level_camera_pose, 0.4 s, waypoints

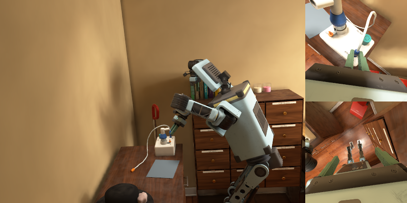R 284 517 2173, 0 100 0, 43 0 90, 110. L 61 728 1889, -65 71 -28, -39 1 92, 14. Base. Camera 837, -2 25 97, 100 10 0
R571629793500600500543500590110 L515682722435571472461501592014 B500500500

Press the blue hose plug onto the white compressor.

L515683722435571472461501592009
